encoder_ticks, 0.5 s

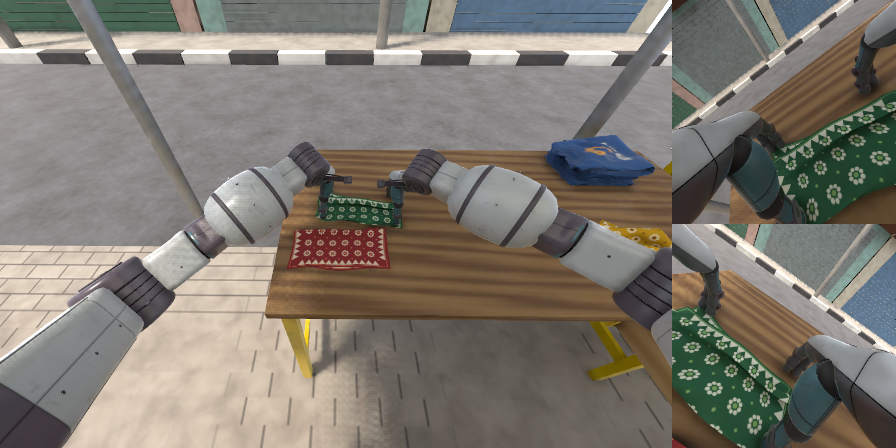R joints 80 42 -67 95 35 -66 55, 822 -189 820, 1 0 -100, 100 -2 1, 103, tips 22 -5 153, 30 118 155, 6 121 155. L joints 74 23 -55 87 26 -73 42, 847 35 820, 1 1 -100, -99 11 -1, 100, tips 21 3 153, 30 -117 155, 6 -120 154. Torso joints 460. Base. Head 0 48. Camera 203 0 1417, 67 0 -74, 0 -100 0
2960,2531,1281,3126,2445,1297,2676,103,22,-5,153,30,118,155,6,121,155,2887,2311,1426,3035,2342,1219,2532,100,21,3,153,30,-117,155,6,-120,154,460,0,0,2048,2048,2595

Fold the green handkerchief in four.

2958,2532,1281,3126,2446,1300,2675,108,21,-8,153,30,119,155,6,123,155,2885,2312,1426,3035,2344,1217,2531,106,21,2,154,30,-117,155,6,-122,154,460,0,0,2048,2047,2596
